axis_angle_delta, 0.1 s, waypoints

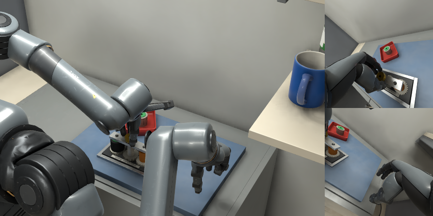R 433 -338 117, 1 0 -100, 100 -6 1, 60, tips 17 9 124, 27 85 125, 6 85 125, -13 40 67. L 495 -94 104, 0 0 -100, -69 -72 0, 32, tips 17 -23 124, 26 -70 125, 6 -71 125, -13 -40 67. Camera -315 -601 885, 72 37 -59, 46 -89 1

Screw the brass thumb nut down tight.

right position: 0.0 0.0 0.0; rotation: 0.00 0.93 -0.38 0.6; gripper: 6.0; thumb: 0.0 0.0 0.0; index: 0.0 0.0 0.0; middle: 0.0 0.0 0.0; ring: 0.0 0.1 -0.1
left position: -0.1 0.0 -0.1; rotation: 0.00 0.00 -1.00 4.5; gripper: 2.0; thumb: 0.0 -0.9 0.0; index: -0.1 0.8 0.0; middle: 0.0 0.7 0.0; ring: 0.0 0.0 0.0
